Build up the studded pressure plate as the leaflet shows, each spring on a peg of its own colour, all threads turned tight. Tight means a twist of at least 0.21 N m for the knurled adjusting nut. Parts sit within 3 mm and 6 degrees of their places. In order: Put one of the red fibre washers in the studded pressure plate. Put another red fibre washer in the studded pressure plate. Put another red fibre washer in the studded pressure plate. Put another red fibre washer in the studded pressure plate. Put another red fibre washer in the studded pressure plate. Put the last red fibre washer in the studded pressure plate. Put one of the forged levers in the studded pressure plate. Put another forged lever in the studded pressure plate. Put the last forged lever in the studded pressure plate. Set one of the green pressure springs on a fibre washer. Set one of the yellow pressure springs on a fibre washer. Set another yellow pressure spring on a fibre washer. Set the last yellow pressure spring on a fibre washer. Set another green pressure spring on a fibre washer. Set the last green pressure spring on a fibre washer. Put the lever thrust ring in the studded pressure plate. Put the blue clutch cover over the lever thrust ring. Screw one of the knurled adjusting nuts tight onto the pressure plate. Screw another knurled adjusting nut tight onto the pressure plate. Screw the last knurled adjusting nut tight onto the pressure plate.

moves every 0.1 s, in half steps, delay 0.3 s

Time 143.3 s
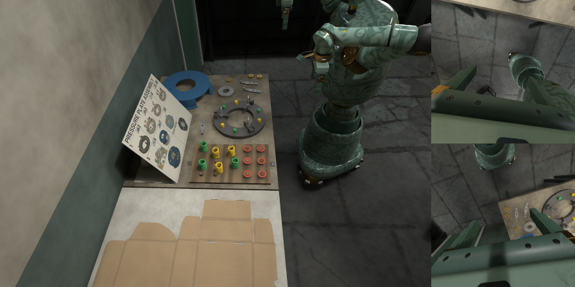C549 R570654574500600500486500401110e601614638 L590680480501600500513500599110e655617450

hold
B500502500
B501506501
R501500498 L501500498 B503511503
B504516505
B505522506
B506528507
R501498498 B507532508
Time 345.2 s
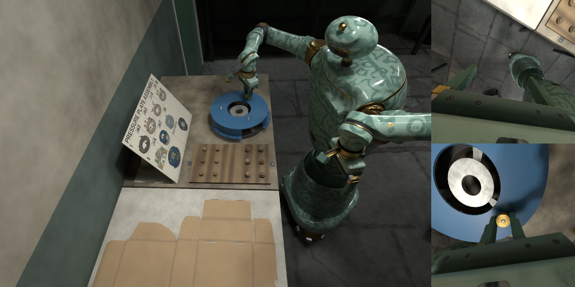C549 R522714510500600500480500598027e544668579 L580680366500600501485499599110e651618355

R502500501500614500500
R502500501500614500500
R502500501500614500500
R501500503500616500500
R501500503500612500500
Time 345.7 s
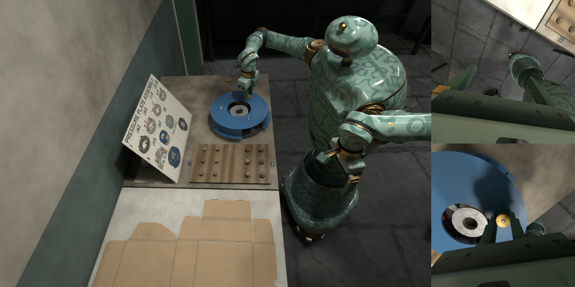C549 R522714510500600500577500563027e544673578 L580680366500600501485500599110e651618355

R499500502500596500500
R500500500500576500500
R499500497500544500500
hold
hold
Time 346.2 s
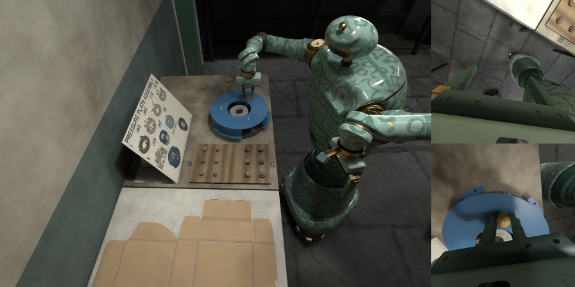C549 R522714511500600500596500471030e544679577 L580680366500600500485500599110e651617355

R500500500499544502500
R500500500499582502500
R500500500500560500500
R499500502500520500500
hold
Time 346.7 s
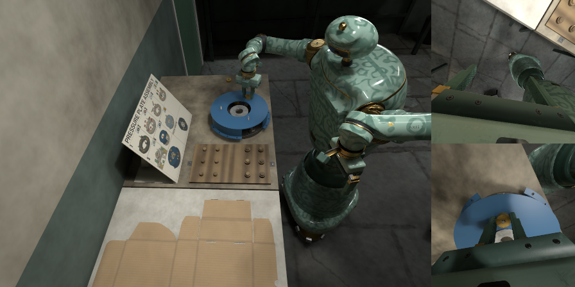C549 R522714510500600500580500440029e543681576 L580680366500600501485500599110e651618355

hold
R499500502500502500511
hold
hold
hold
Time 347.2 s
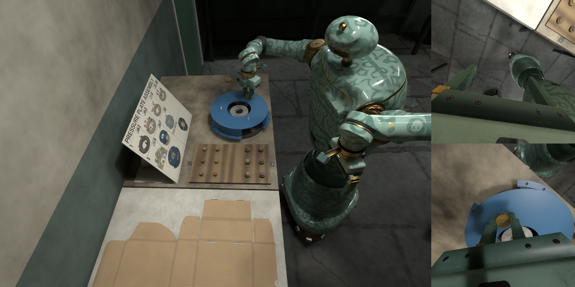C549 R522714510500600500568500427031e543682576 L580680366500600501485500599110e651618355

R501492498
R501478498
R502464505
R503450514
R505456530500486500508
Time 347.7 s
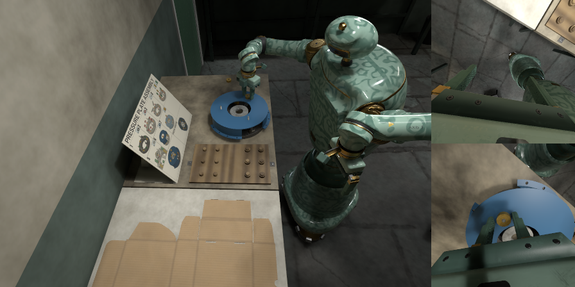C549 R522712510500600500568500426039e543681576 L580680366500600501485500599110e651618355

R507476551502462501500
R511498572502444501500
R514516591500434500500
R515526602500430500500
R516528605502430501500
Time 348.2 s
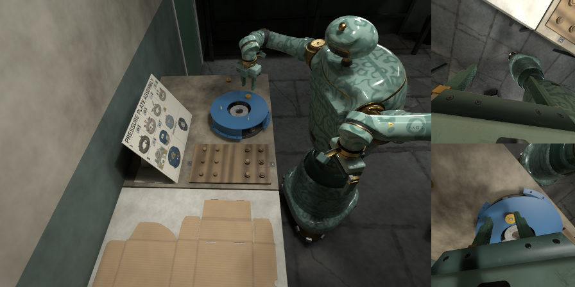C549 R523704521500600500584501446047e550673584 L580680366500600501485499599110e651618355

R516528605503430499500
R514528604503430499500
R514528604500430500500
R514528604500428500500
R513528601502428501500
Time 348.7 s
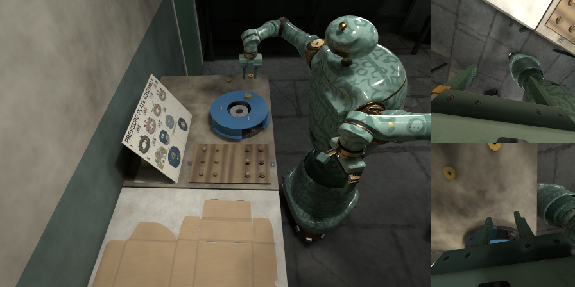C549 R527712550500600500600500509047e578669601 L580680366500600501485499599110e651618355

R513528597502430501500
R511532581502442501500e549488503
R508536558502462501500
R506538533500480500500
R503534514500492500500
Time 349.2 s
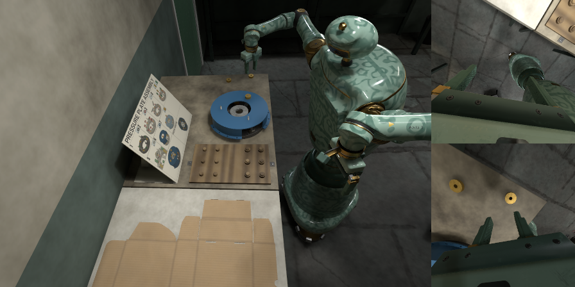C549 R531721577499600499574501567047e599663604 L580680366500600501485499599110e651618355

R501522503
R501510498
hold
hold
hold
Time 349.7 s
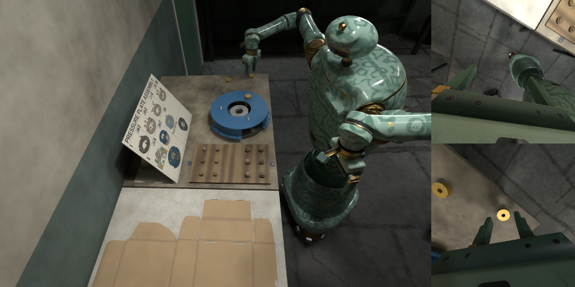C549 R532728581499600499568501574047e600663604 L580680366500600501485500599110e651618355

hold
R500504500
R500510500
R502518501501500498500
R502524501
R500522500
R501514498500500500460
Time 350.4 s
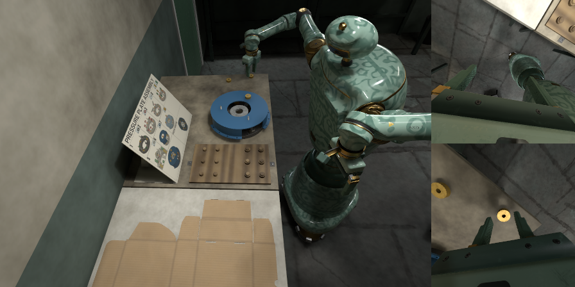C549 R532730581499600500568501573047e600663604 L580680366500600500485500599110e651617355

R503506499500500500460
R502500501500500500470
hold
R500498500
R500488500
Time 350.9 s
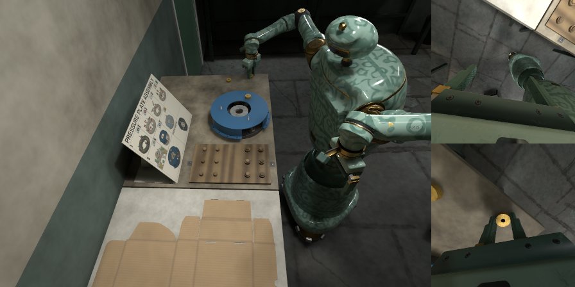C549 R532734581500600500568500574029e599663604 L580680366500600501485500599110e651617355

R498472495
R490456478
R482446462500498500500
R478454456500486500500
R476466453500470500500
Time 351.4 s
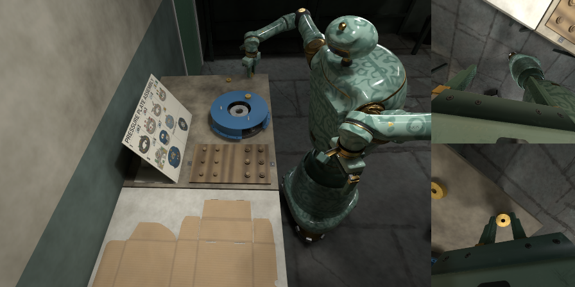C549 R531728579500600500568500573029e598663604 L580680366500600500485500599110e651618355

R471472444500448500500
R466472431500432500500
R460472420500426500500
R455472411500424500500
R455474407500426500500e404518461
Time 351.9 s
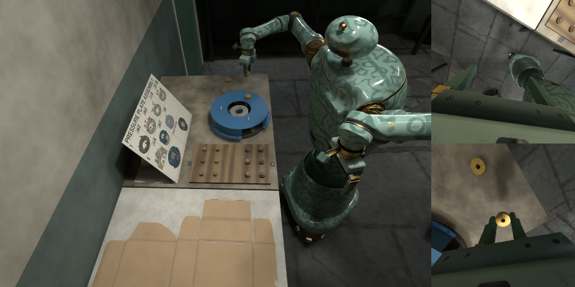C549 R523718564500600500536500593029e584668602 L580680366500600500485500599110e651617355

R454476404500430500500e403506452
R453476406497432501500
R453478406498432499500
R454476404500430500500
R454476404499430502500
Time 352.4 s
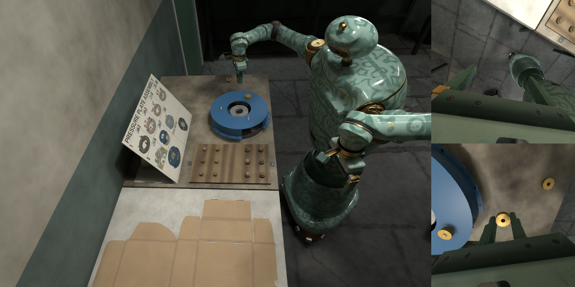C549 R510711539500600500468500595029e558672591 L580680366500600500485500599110e651618356

R453478406497428501500
R455482411497426501500
R460484420499424502500
R467488429499428502500
R472492443497446501500
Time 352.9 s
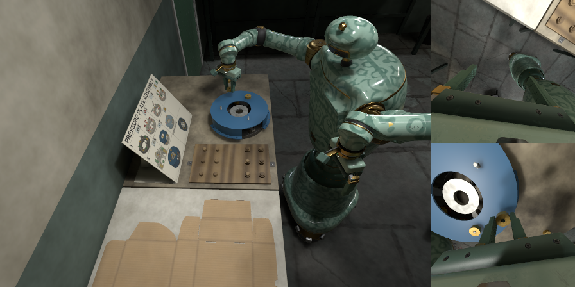C549 R497706513500600500415500553029e538667570 L580680366500600500485500599110e651618356

R476496453498466499500
R479504458500484500500
R480512461
R489520476
R497522492
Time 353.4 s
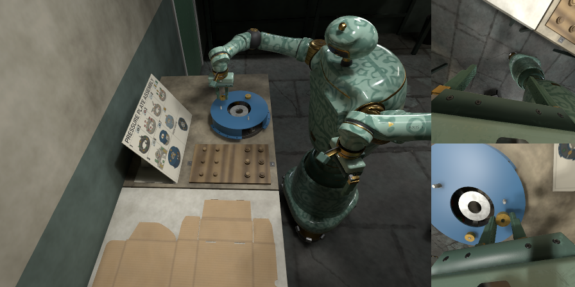C549 R489704497500600501401500511029e530662555 L580680366500600500485500599110e651618356

hold
R501502503
hold
hold
hold
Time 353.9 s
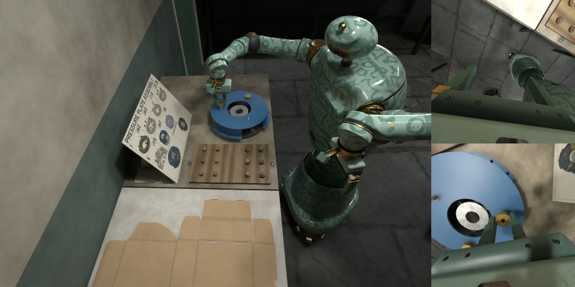C549 R488708494500600500401500511029e529664552 L580680366500600501485500599110e651618356

R500502500
R500504500
R502506501
R502508501
R502510501
R502512501
R500514500
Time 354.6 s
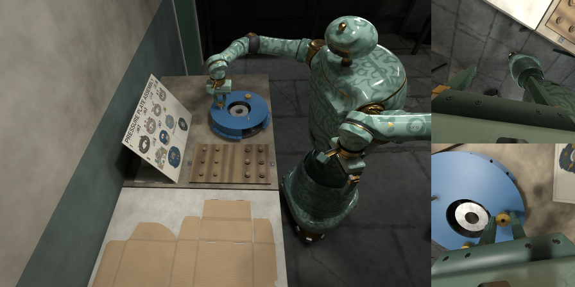C549 R487709494500600500401500511029e529665553 L580680366500600501485500599110e651618355

R500512500
hold
R502504501500504500500
R500504500500528500500
R500504500500558500500e499520497
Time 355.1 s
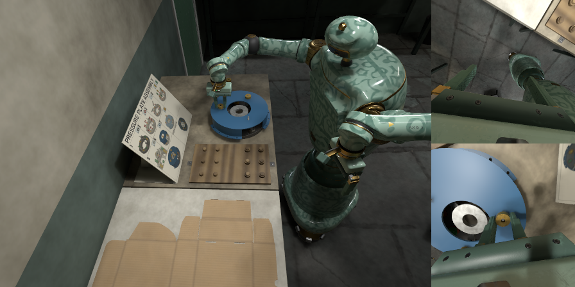C549 R487712494500600500401500511029e529667553 L580680366500600501485500599110e651618355

R500504500499588502500
R499504502499606502500
R499504502500614500500
R499504502500616500500
R499504502499616502500e500506500
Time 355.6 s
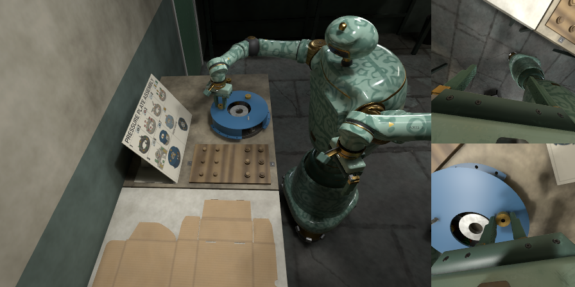C549 R488713494500600500419500559029e528671552 L580680366500600501485500599110e651618355

R499504502500616500500
R499504502500616500500e500502500
R499504502500616500500e501498503
R499504502500616500500e500500500
R498504504500616500500
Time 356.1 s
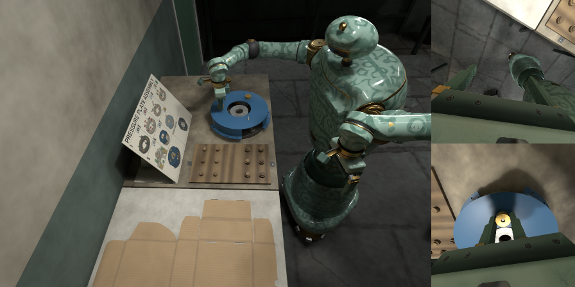C549 R488713494500600500514500599029e528673552 L580680366500600501485500599110e651618355

R498504504500616500500e500502500
R498504504500618500500e501496503
R500504504500618500500
R500504504500616500500e499502502
R500504504500616500500e499494502
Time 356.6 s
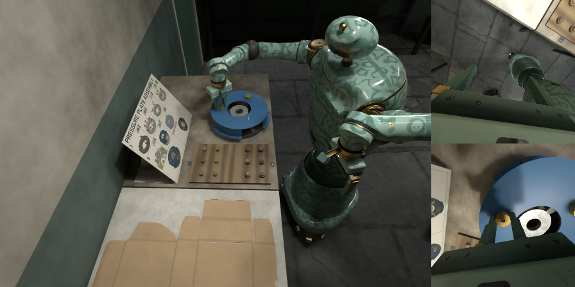C549 R488713493500600500594500533029e528673552 L580680366500600501485500599110e651617355

R500504504500612500500
R500504504500596500500
R501504503500576500500
R501504503500544500500
hold
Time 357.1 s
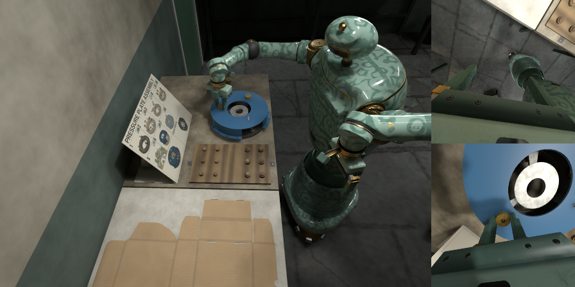C549 R487713493500600500575500434029e528674551 L580680366500600501485500599110e651618355

hold
R501504503500500500510
R501504503500500500509
hold
hold
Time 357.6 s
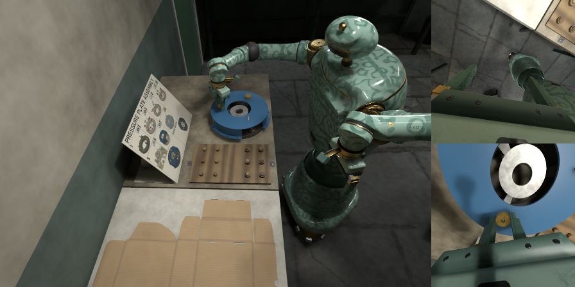C549 R487713493499600500555500416029e528676551 L580680366500600501485500599110e651618355

R502498501502496501500
R502496501502468501500
R502494501501434498500
R502496501501408498500
R502498501500392500500
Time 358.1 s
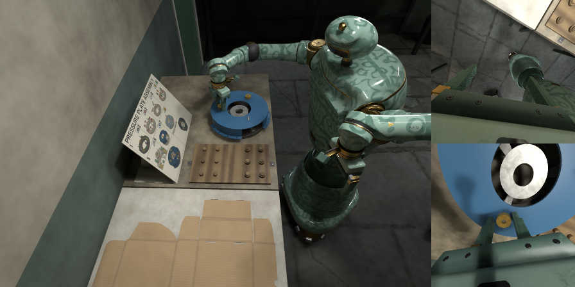C549 R488713494499600501558501419039e528675552 L580680366500600501485500599110e651618355

R501498498500384500500
R500498500501384498500
R500500500501384498500
R502500501500384500500
R502498501500384500500
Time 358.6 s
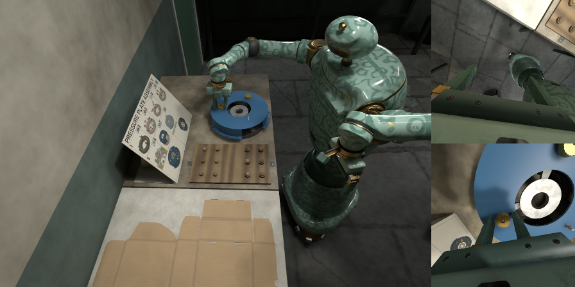C549 R488713494500600501600500501038e528668552 L580680366500600500485500599110e651617355

R500498500500384500500
R501500498500384500500
R503500499501384498500
R502498501501382498500
R502498501498384499500
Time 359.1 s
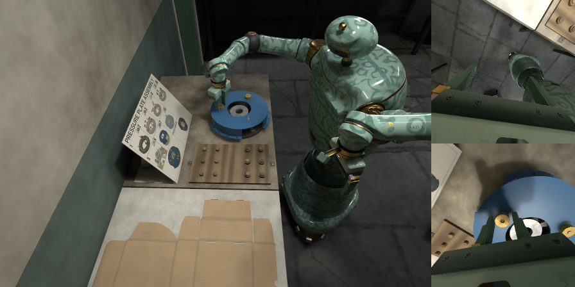C549 R488713494499600501544499590038e529662553 L580680366500600501485500599110e651617355

R500498500498384499500
R500498500500384500500
R500500500500384500500
R502500501501384498500
R502498501501384498500
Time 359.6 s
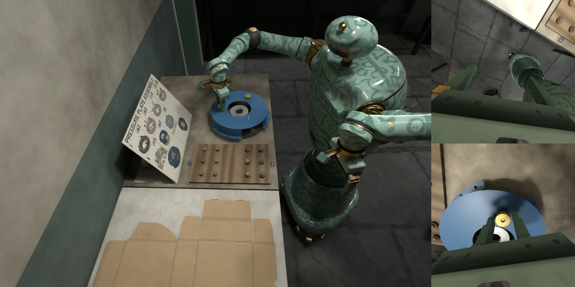C549 R488713494500600501439499579038e530657553 L580680366500600501485500599110e651618355

R500498500500384500500
R500500500498384499500
R502500501499384497500
R502498501500384500500
R502498501500386500500
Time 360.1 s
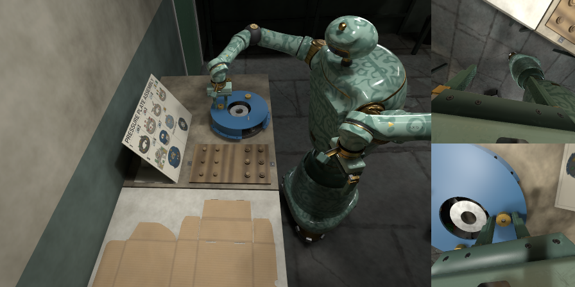C549 R488713494499600501402500480038e530653552 L580680366500600501485500599110e651618355

R500498500500398500500
R500500500500420500500
R501500498501454498500
hold
R502498501500498500500
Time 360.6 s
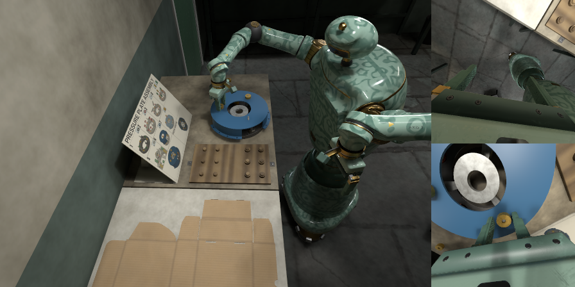C549 R488713494499600501466500406038e531650552 L580680366500600501485500599110e651617355

hold
hold
R500500500500500500462
hold
hold
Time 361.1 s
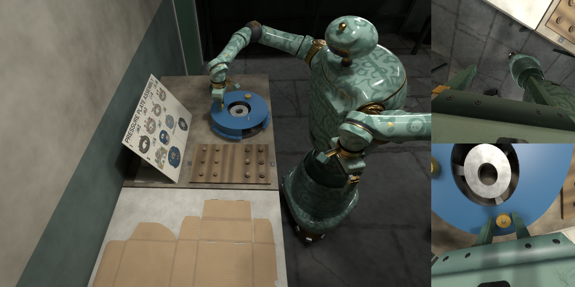C549 R488713494500600501479501402038e531650552 L580680366500600501485500599110e651618355

hold
R502500501500506500500
R502500501500530500500
R502500501500558500500
R501500503500586500500
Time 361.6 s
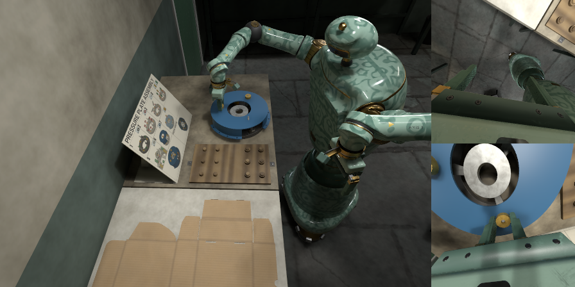C549 R488713494500600501479501402029e530650551 L580680366500600501485500599110e651618355

R501500503502606501500e499516506
R501500503501614503500
R501500503499614502500
R501500503500614500500
R503500503500616500500
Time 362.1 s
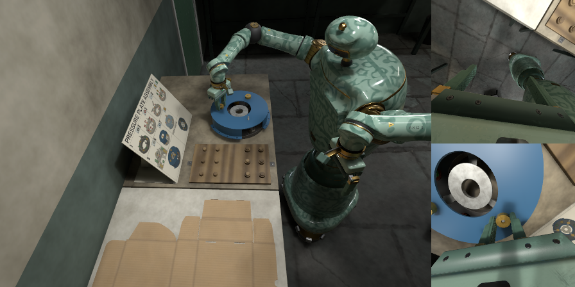C549 R487713493500600501419500442029e530653552 L580680366500600501485499599110e651617355

R503498503500616500500
R503498503502614501500
R503498503502614501500
R503498503500616500500
R505498504500616500500
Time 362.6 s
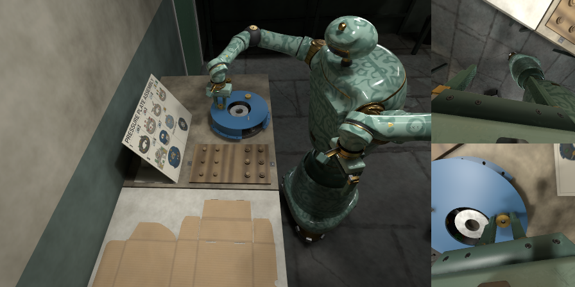C549 R487713493500600500411500545029e529657553 L579680366501600501485500599110e651618355

R506498502502614501500
R506498502502614501500
R504498502500616500500
R504498502500616500500
R504498502500614500500
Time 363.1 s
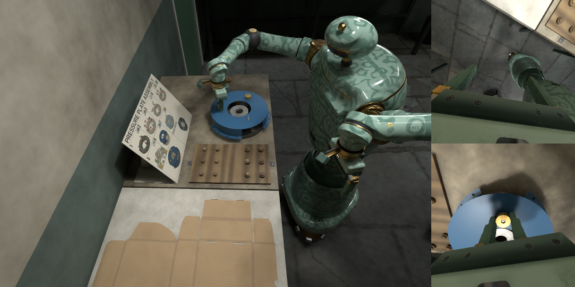C549 R487713494499600500499500600029e529661553 L579680366501600501485500599110e651617355

R504498502500614500500e498526499
R504498500500614500500
R504498500500616500500
R503498499499616502500
R502498501499614502500
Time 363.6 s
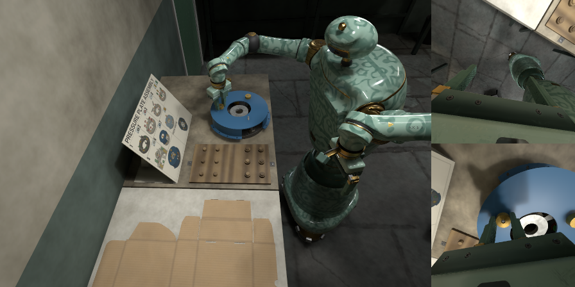C549 R487713494500600501589500546029e529667553 L579680366500600501485499599110e651618355

R502498501499610502500
R502498501499596502500
R500498500499574502500
R500498500500540500500
R500498500500512500500
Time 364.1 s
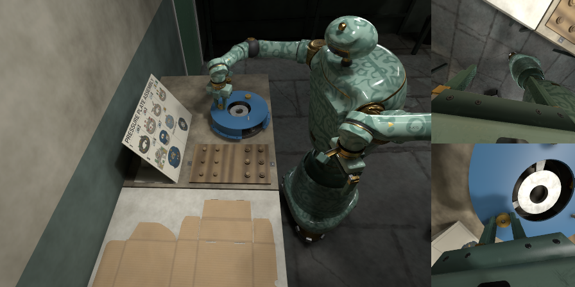C549 R488713494500600501583501445029e528672552 L580680366500600501485500599110e651618355

R500498500499502502500
hold
hold
R500498500500500500510
R500498500500500500509
